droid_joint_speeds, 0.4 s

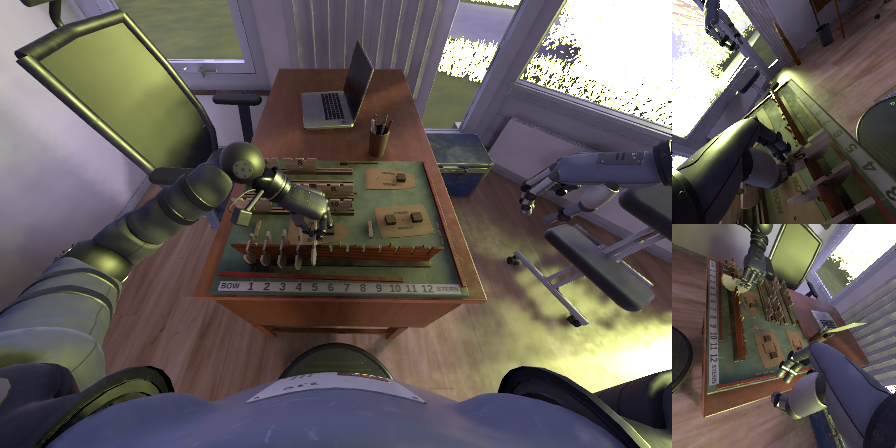R joints 77 101 -63 121 117 -67 -29, 383 -369 251, 0 1 -100, 65 76 0, 20, tips 15 29 125, 24 64 125, 6 64 125, -10 40 66, -21 39 60. L joints 52 38 -54 115 87 -75 -30, 423 50 119, -2 -6 -100, 7 100 -6, 0, tips 15 -38 124, 24 -54 125, 7 -53 125, -10 -42 56, -22 -42 51. Torso joints 607. Base. Head 0 54. Camera 133 0 569, 58 0 -82, 0 -100 0

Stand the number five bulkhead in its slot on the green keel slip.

[0.00, 0.00, 0.00, 0.00, 0.00, 0.00, 0.00, 0.79, 0.000, 0.000, 0.000, 0.000, 0.000, 0.000, 0.000, 0.000, 0.000, 0.000, 0.000, 0.000, 0.000, 0.000, 0.000, -0.11, 0.00, -0.05, -0.04, -0.09, 0.09, -0.10, 1.00, 0.000, 0.000, 0.000, 0.000, 0.000, 0.000, 0.000, 0.003, -0.001, -0.001, -0.003, 0.000, 0.000, 0.000, 0.000, 0.000, 0.000, 0.000, 0.000, 0.00, 0.00]
